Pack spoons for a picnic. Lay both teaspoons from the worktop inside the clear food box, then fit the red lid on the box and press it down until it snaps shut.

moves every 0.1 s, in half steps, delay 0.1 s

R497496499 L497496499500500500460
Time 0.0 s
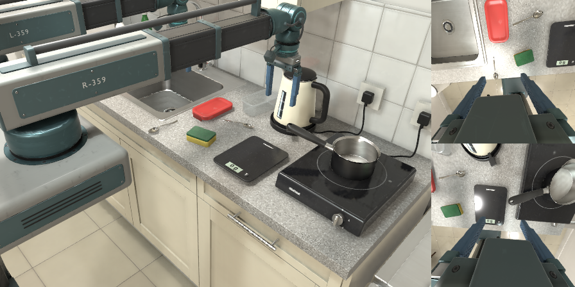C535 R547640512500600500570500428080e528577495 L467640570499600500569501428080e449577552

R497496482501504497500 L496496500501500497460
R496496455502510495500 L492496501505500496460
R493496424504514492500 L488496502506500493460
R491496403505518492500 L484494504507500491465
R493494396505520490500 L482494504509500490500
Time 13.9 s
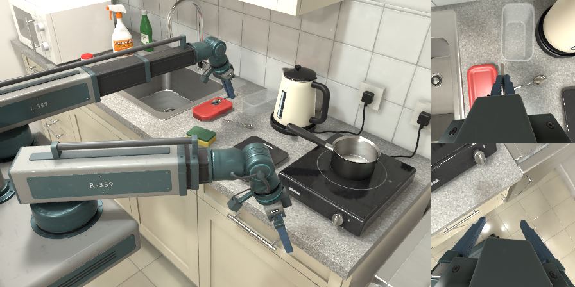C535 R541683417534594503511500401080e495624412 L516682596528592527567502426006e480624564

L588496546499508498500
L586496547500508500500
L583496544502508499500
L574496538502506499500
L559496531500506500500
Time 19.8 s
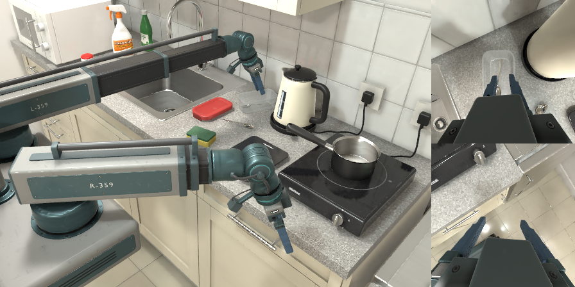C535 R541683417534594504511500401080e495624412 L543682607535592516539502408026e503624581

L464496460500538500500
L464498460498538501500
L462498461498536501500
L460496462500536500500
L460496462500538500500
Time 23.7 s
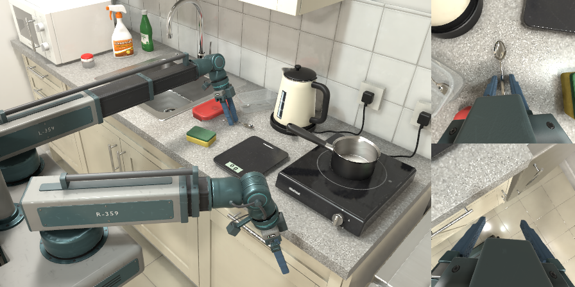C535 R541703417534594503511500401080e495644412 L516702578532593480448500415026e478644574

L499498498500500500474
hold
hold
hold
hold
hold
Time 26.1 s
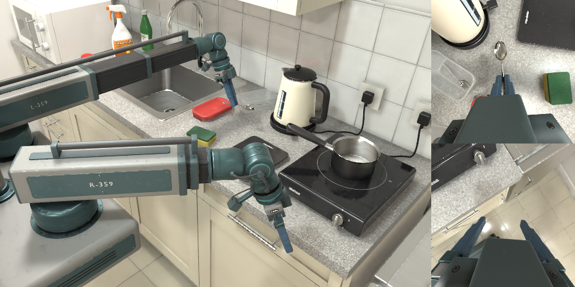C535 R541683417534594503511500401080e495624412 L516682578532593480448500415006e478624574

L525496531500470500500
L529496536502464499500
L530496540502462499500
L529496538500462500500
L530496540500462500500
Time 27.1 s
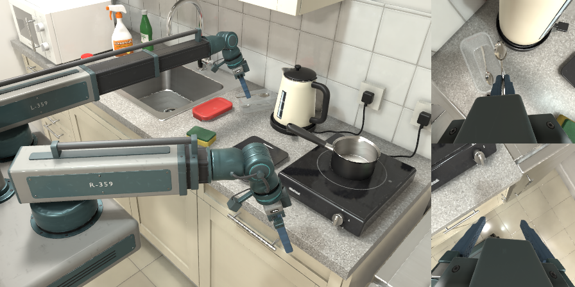C535 R541683417534594504511500401080e495624412 L532682598537593504510501400006e490624579

L523496532500468500500
L519496527502474499500
L511496517502484499500
L503496507500492500500
hold
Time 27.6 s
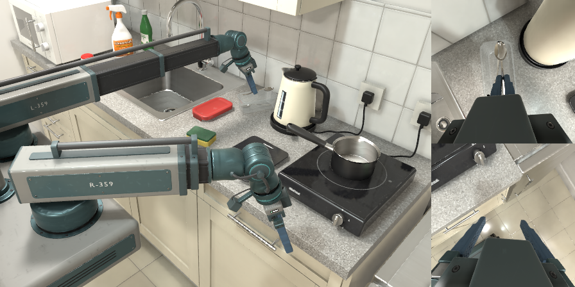C535 R541683417534594504511500401080e495624412 L538682606535593514535501406006e497624581

hold
hold
L502496499500498500500
L504496500
L504496500500498500500
hold
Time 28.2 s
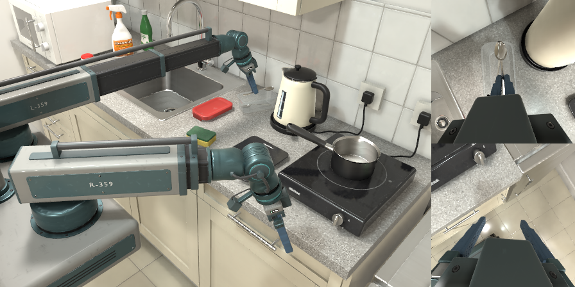C535 R541683417534594504510500401080e495624412 L539682606534593514537501407006e498624581

hold
hold
R498500501 L497500499
R500514500e501516502 L497512499e498516501
R499532498e503532501 L497530499e499532503
R497546499e504544500 L497544499e503544503
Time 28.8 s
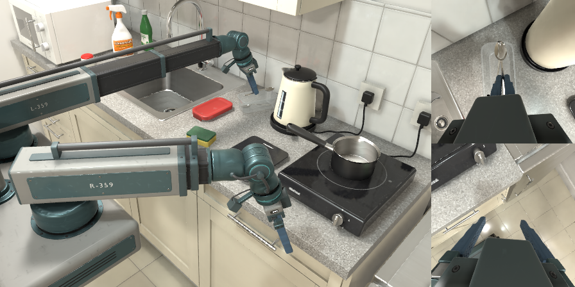C535 R541684417534594503510500401080e495625412 L539683606534593514538500407006e499625581

R497554499e504546500 L498552501e506546504
R498554501e507544502 L498554501e508544504
R498552501e504544500 L497550499e503544503
R497542499e496544500 L497542499e495544498
R497526499e493532498 L497524499e493532498
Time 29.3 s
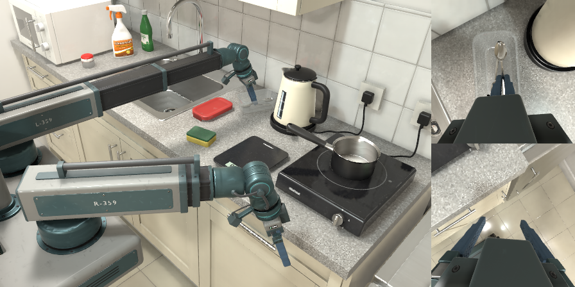C535 R541697417533595503511500401080e496637412 L539696606533593514538500407006e499637581

hold
hold
hold
hold
L499496498500500500510
L499496498500500500508
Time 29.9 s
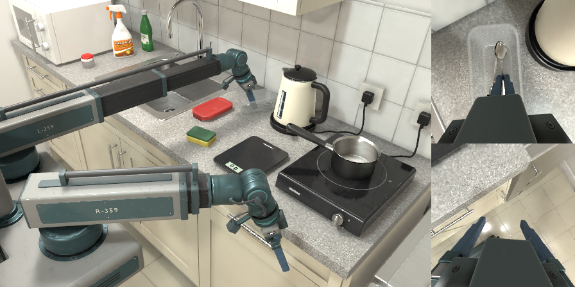C535 R541700417534594504511500401080e495641412 L539700606534593514538500407006e498641581

hold
L498496501
hold
hold
hold
R499492498 L497490499
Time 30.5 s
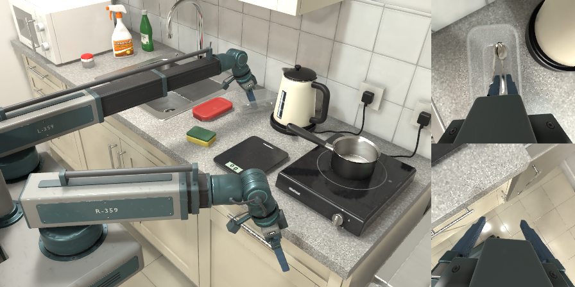C535 R541700417534594504511500401080e495641412 L539700606534593514538500407014e499641581

R499478498e500482500 L497478499e498482501
R497462499e500466500 L497460499e498466501
R497448499e496458500 L497446499e496458500
R497442499e494454500 L497440499e493454498
R498440501e494456500 L498440501e493456498
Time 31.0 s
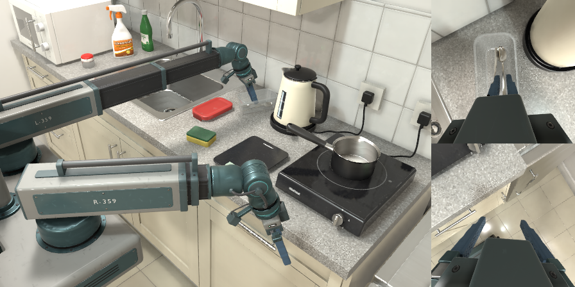C535 R541693417535594504511500401080e495635412 L539692606535593515538500407014e498635581

R498444501e498456501 L498444501e498456501
R498456501e507456502 L499454498e506456504
R497472499e507474502 L499472498e505474502
hold
R497500499
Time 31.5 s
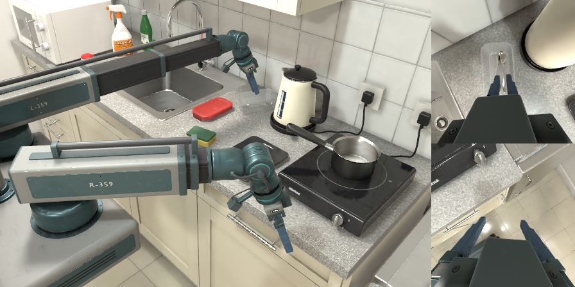C535 R541683417534594503510500401080e495624412 L539682606534593514538500407014e499624581

hold
hold
L468496501499494498540
L437494504501488497540
L410494506501482497540
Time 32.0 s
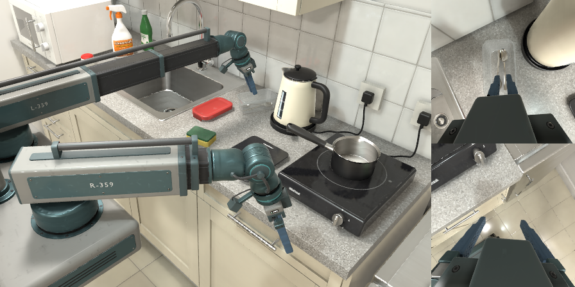C535 R541683417534594504511500401080e495624412 L535682606534593515540500409014e497624581

L398494506501478497540
L392494508501476497540
L392494508503478497527
L390494509503478497500
L394494508501478497500
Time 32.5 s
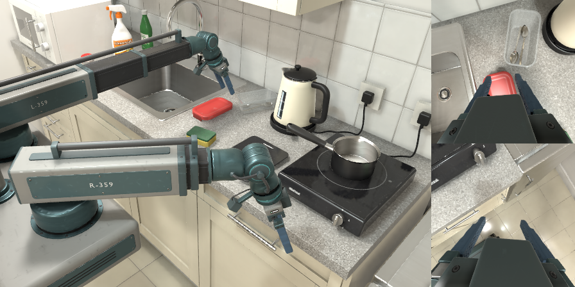C535 R541683417534594504510500401080e495624412 L508682608533591524558500418056e472624577

L406496505501480497500
L425496505501484497500
L454496502500490500500
L477496502500494500500
L492496501
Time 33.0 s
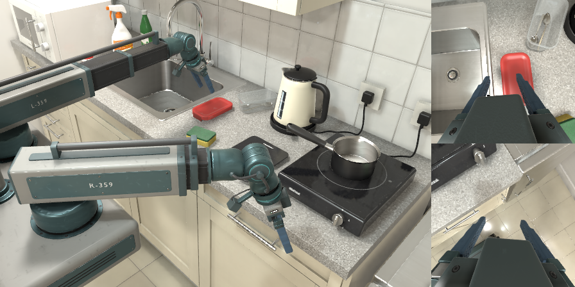C535 R541683417534594503510500401080e495624412 L489681610531591529569499427059e454624573

hold
hold
R499502498 L497502499
R499514498e500518500 L497514499e500518500
R497532499e502532499 L497532499e501532502
R497546499e503544501 L499544498e503544501
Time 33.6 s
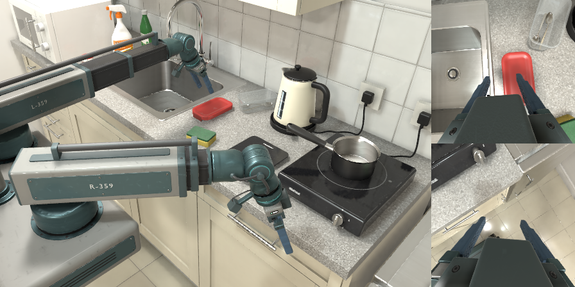C535 R541685417534594503511500401080e495626412 L488683610531591529569500428059e453626573

R498550501e504546500 L499550498e503546503
R500546500e503546501 L497546499e501546502
R497534499e497538499 L497534499e497538499
R497516499e497520499 Le497520499
Re500504500
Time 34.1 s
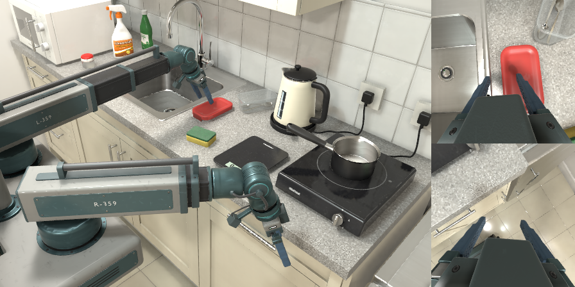C535 R541697417534594503511500401080e495637412 L488695610531591529569500428059e453637573

hold
hold
L498498501
hold
L497498499
R497500499 L499500498
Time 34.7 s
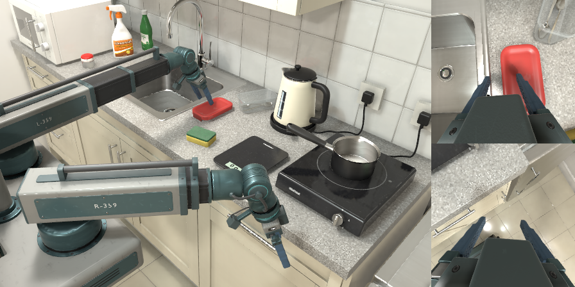C535 R541697417534594503510500401080e495638412 L488695610531591529569500428059e453638573

R497504499 L499502498
R499506498 L497504499
R499504498 L497504499
R497504499 L498502501
R497498499 L497496499
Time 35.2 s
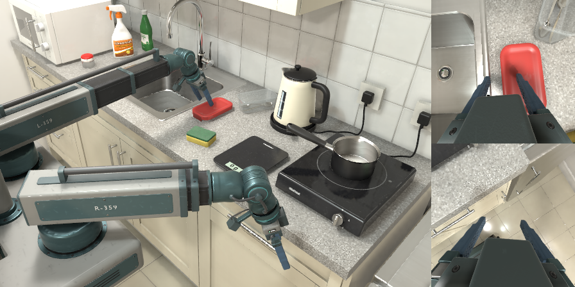C535 R541698417534594504511500401080e495639412 L488696610531591529569499428059e453639573

R500496500
hold
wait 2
L500498500500500500460
L500498500500500500460
L497498499500500500460
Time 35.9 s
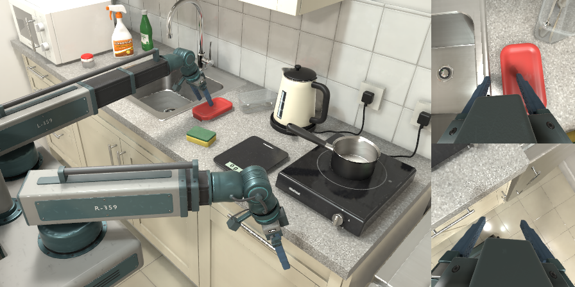C535 R541698417534594503511500401080e495639412 L488696610531591529569499428059e453639573

L497498499500500500460
L497498499500500500460
hold
hold
L500498500
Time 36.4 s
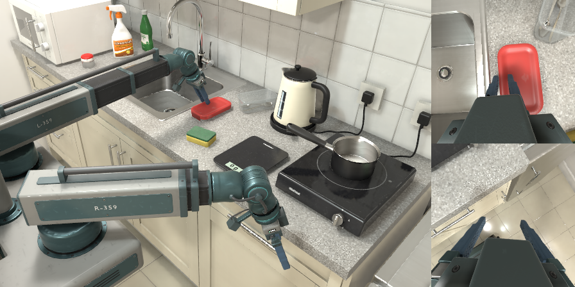C535 R541698417534594504511500401080e495639412 L488696610531591529569499428020e453639573

hold
hold
R498496501 L500496500
R498486501e500488500 L500486500e499488498
R499470498e500472500 L498468501e500472500
R497452499e497460499 L497450499e497460497
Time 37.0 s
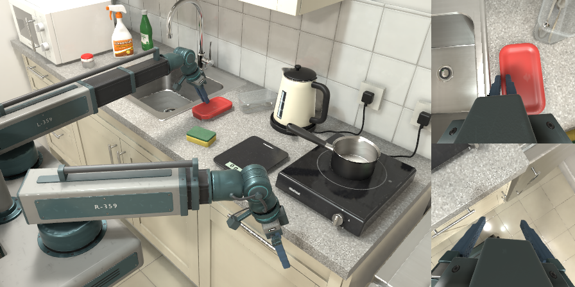C535 R541697417534594503510500401080e495638412 L488695610531591529569499428010e453638573

R497442499e493454498 L497442499e493454494
R497438499e491454499 L497438499e493454492
R499442498e496456500 L497440499e496456495
R499446498e500456500 L497446499e499456498
R497456499e509456501 L499458498e506456504
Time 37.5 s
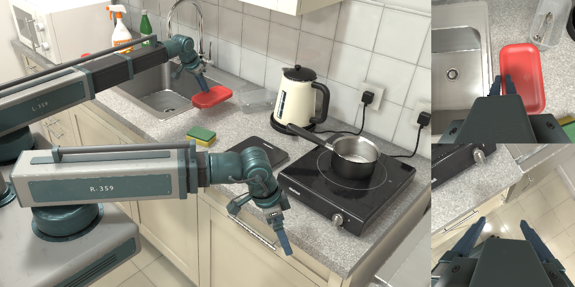C535 R541684417535593504511500401080e494626412 L488682610532590530569499428010e452626572

R497474499e504474500 L499474498e506474504
hold
hold
hold
hold
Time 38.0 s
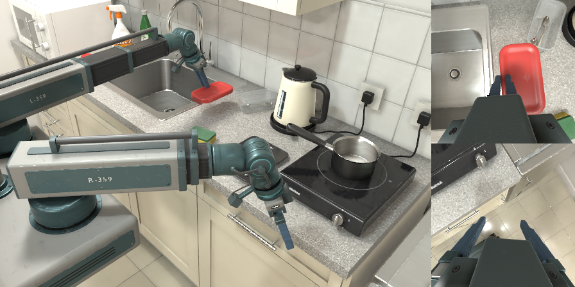C535 R541680417534594503511500401080e495621412 L488678610531591529569499428010e453621573

L524496506501506497500
L554494514500514494500
L581494521497520493500
L594492523496522491500
L599490525498524490500
L599488525498524488500
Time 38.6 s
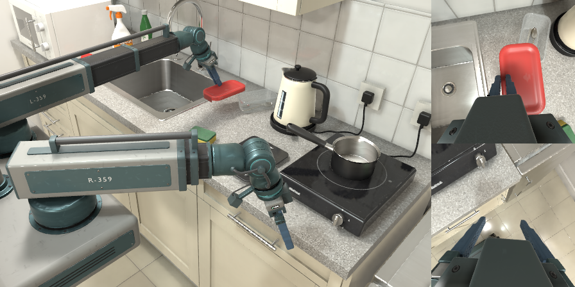C535 R541680417534594503511500401080e495621412 L504677614538590523559495420010e464621581

L598488523498524488500
L596488522498524490500
L582488520498520490500
L566488516497516493500
L540490509498510494500
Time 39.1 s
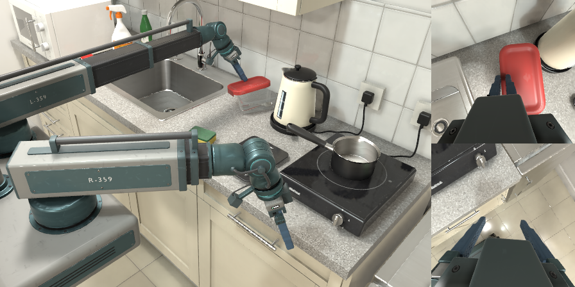C535 R541680417534594503511500401080e495621412 L530675620549586511540489409010e482621595

L518494504
L504494500501502497500
hold
hold
hold
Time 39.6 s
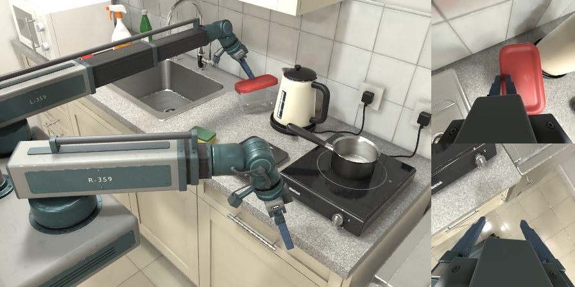C535 R541680417534594503511500401080e495621412 L536674622552585508535487407010e487621599

R497502499 L497502499
R497516499e500518500 L497514499e500518500
R498530501e501532502 L497528499e500532500
R500534500e503538501 L497534499e501538502
R499528498e500530500 L497528499e503530501
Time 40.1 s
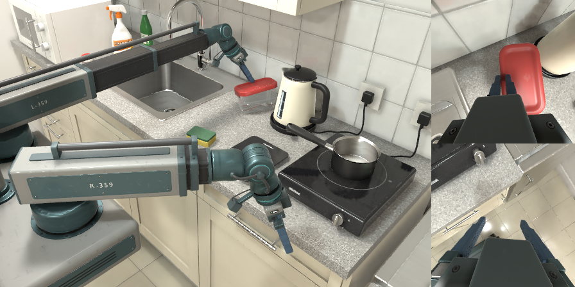C535 R541684417534594503510500401080e495624412 L536679622552585508535487407010e486624599

R497512499
hold
hold
hold
hold
L504498500498500501500
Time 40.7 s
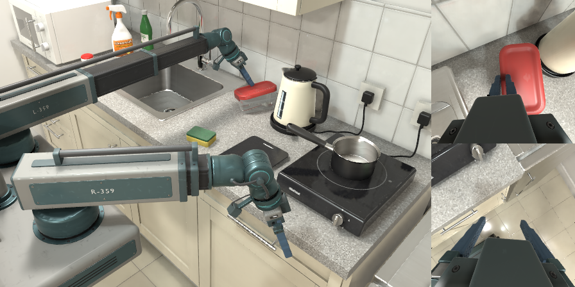C535 R541687417534594503511500401080e495628412 L536682622552585508535487407010e486628598

L510498503
L510498503
L505498502
L503502501500500504500
L503506501496498508500
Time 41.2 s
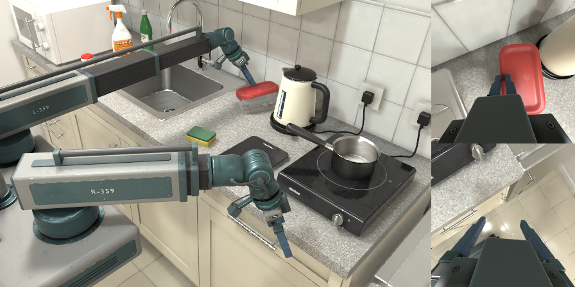C535 R541687417534594503511500401080e495628412 L538682622551586507535487407010e489628600

L502508499495498510500
L502506499497500510500
L501504497496500508500
L501502497498500505500
L500500496
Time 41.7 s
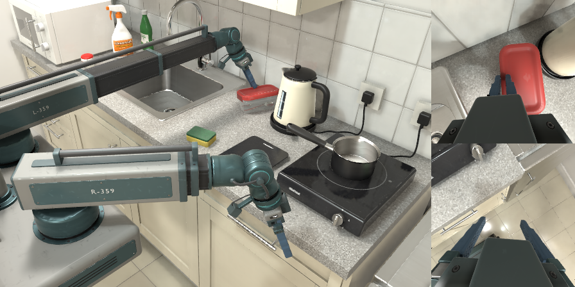C535 R541687417534594503511500401080e495628412 L539685622544590505537487408010e494628601

L502498493
L501496491
L499496492503500501500
L500498494508500504500
L500498496510500505500
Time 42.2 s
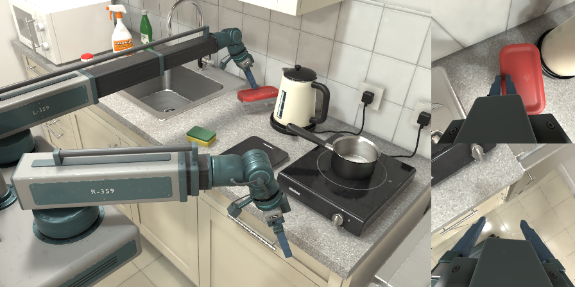C535 R541687417534594503511500401080e495628412 L539685621543590506537489408010e495628600

L500498496510500505500
L499496496510500503500
L499496496507500502500
L497496499505500502500
hold
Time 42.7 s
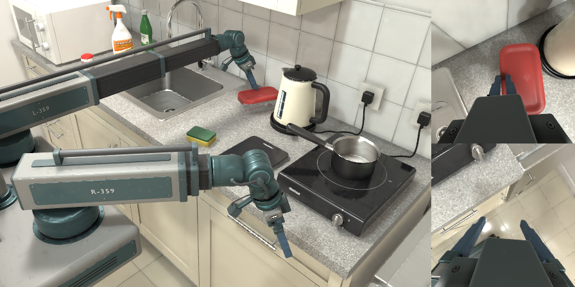C535 R541687417534594503511500401080e495628412 L540685620540591514537498407010e497628595

hold
hold
L499496498500500500540
L499496498500500500540
L498496501500500500540
L498496501500500500540
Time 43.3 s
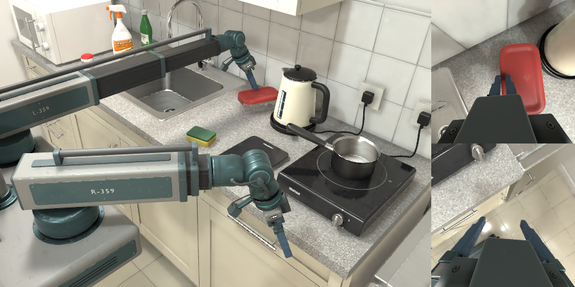C535 R541687417534594503511500401080e495628412 L540685620539591515537499407012e497628594

L497496499500500500540
L497496499502500499540
L497496499502500499532
L499496498500500500500
hold
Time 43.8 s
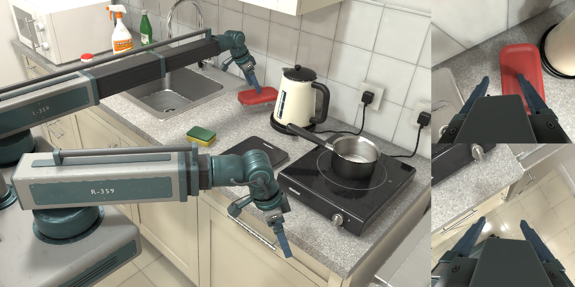C535 R541687417534594503511500401080e495628412 L540685620539591515537500407072e497628594

hold
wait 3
R497500499 L498498501
R497502499 L498500501
R499504498 L497502499
R500504500 L497502499
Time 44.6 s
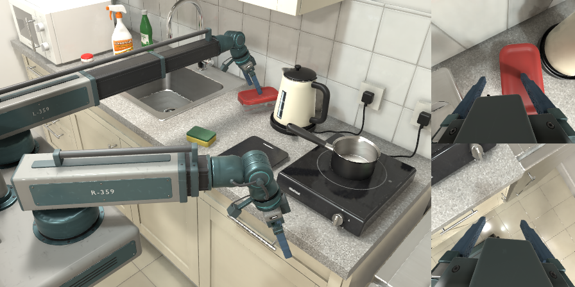C535 R541688417534594504511500401080e495629412 L540686620539591515537499407080e498629594

R498496501 L498496501500500500500
L500494500
hold
hold
hold
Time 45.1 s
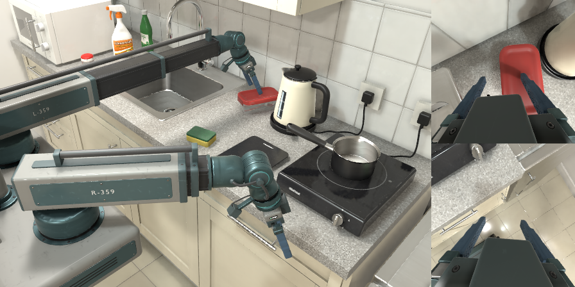C535 R541688417534594503511500401080e495629412 L540686620539591515537499407080e497629594

hold
R497488499e502490499 L498486501e500490500
R497470499e502474499 L497470499e501474502
R497454499e500460500 L497454499e500460500
R497450499e500454500 L497448499e500454500
R499454498e503458501 L498454501e501458502
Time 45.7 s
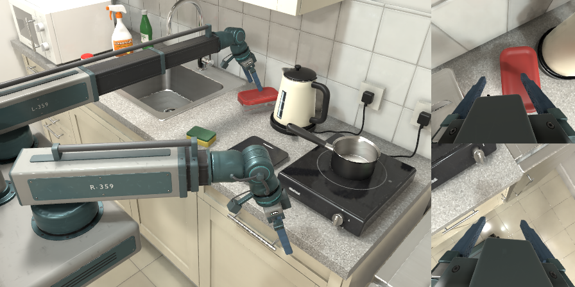C535 R541683417534594504511500401080e495624412 L540681620539591515537499407080e497624594

R500468500e503470501 L498468501e501470502
L497484499
hold
R497498499
hold
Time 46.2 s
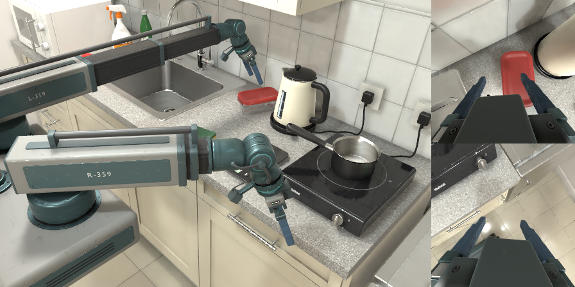C535 R541677417534594503510500401080e495618412 L540675620539591515537499407080e497618594

hold
L482496485
L463496469
L447494456
L441494450
L437496447
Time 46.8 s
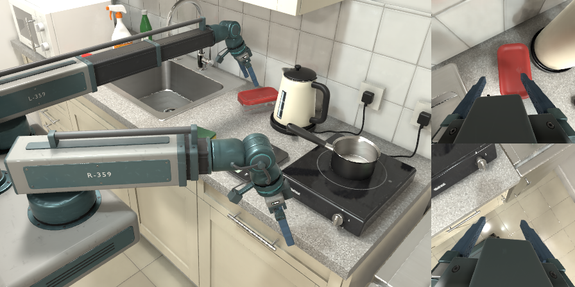C535 R541677417534594504511500401080e495618412 L534675615540591515537499407080e491618588

L437496447
L445496455
L457496465
L473498478
L485498489
